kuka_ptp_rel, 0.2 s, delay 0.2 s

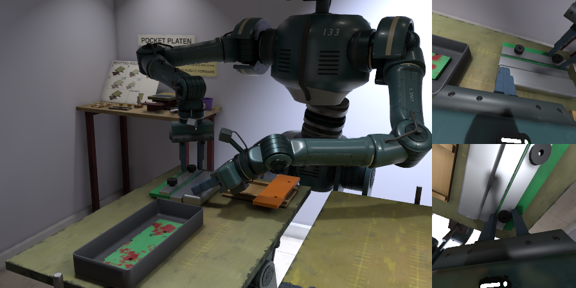R joints 79 51 -95 114 78 -81 -165, 399 -199 921, 0 0 -100, 76 -65 0, 34. L joints 50 17 -64 77 -94 41 -45, 522 -92 919, 18 -83 -52, -98 -20 -2, 0. Torso joints 447. Base. Camera 1254 423 1271, -81 -52 -26, -54 84 1

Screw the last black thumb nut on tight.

R: PTP_REL {A1 -0.80, A2 0.12, A3 1.06, A4 0.15, A5 -0.44, A6 -0.53, A7 11.72}
R: GRIP(0.0)
